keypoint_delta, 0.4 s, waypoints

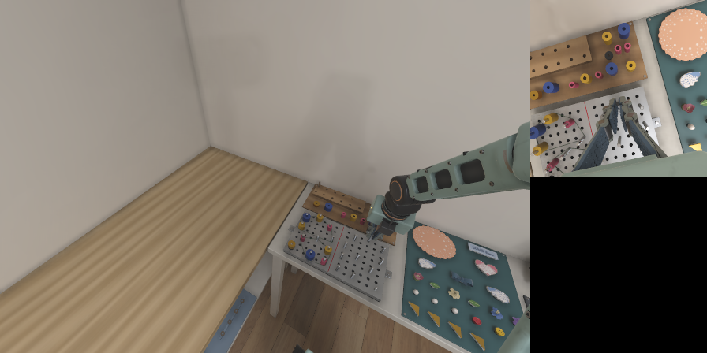R 353 585 377, 13 96 23, 86 0 -50, 6. Base. Camera 647, 0 66 75, 100 0 0

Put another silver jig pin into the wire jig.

R500507500506500497495500503 B500500500
